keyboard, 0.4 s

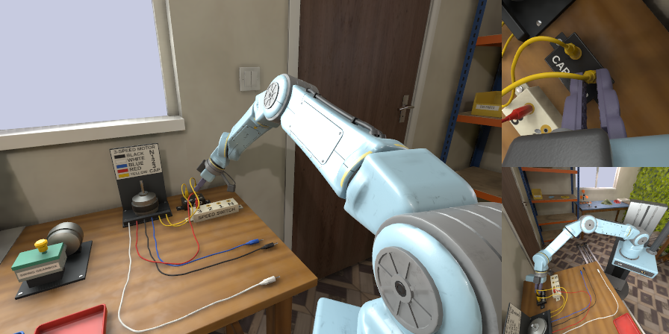R -195 366 801, -65 76 4, 7 1 100, 10. Base. Camera 431, -1 35 94, 100 3 0

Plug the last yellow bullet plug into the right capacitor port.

> f9 w1 x5
